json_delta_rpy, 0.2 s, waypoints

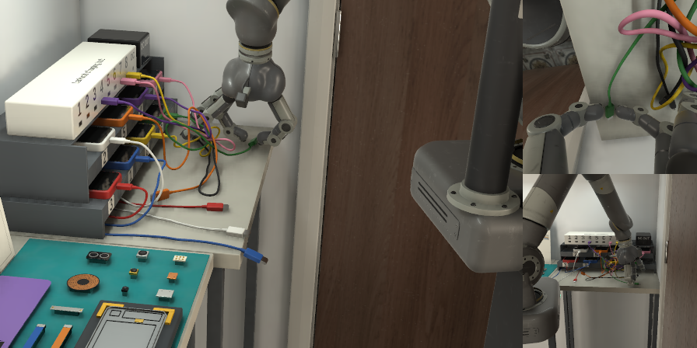R 489 362 866, 21 -4 -98, 42 90 5, 18, tips 0 -22 157, 30 120 162, 0 19 160, -30 125 157. Base. Camera -944 607 1415, 90 -17 -39, -17 -99 4

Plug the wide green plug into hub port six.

{"arm": {"position": {"x": -0.7, "y": -6.3, "z": 1.5}, "rotation": {"roll": -0.1, "pitch": 0.1, "yaw": 0.0}, "thumb": {"thumb_x": 0.0, "thumb_y": 0.6, "thumb_z": 0.1}, "index": {"index_x": 0.0, "index_y": 5.5, "index_z": -4.9}, "middle": {"middle_x": 0.0, "middle_y": 0.4, "middle_z": 0.7}, "ring": {"ring_x": 0.0, "ring_y": 0.8, "ring_z": -0.5}}, "base": {"forward": 0.0, "left": 0.3, "turn_left": 0.0}}
